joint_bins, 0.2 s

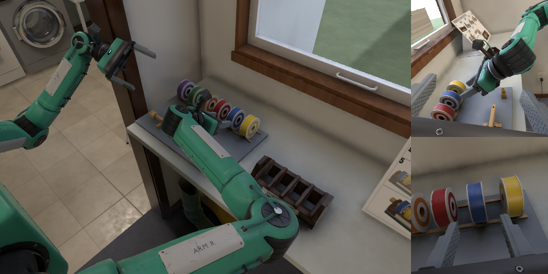R joints 72 22 -84 99 -164 82 83, 721 -43 107, 85 -6 -53, -7 -100 1, 54. L joints 38 33 -11 106 -76 73 -63, 602 163 275, 20 -96 -18, -91 -11 -40, 110. Torso joints 645. Camera 168 -473 741, 52 47 -71, 64 -76 -3

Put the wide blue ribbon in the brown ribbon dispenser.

127 126 126 118 127 120 127 125 128 128 128 128 128 128 128 255 128
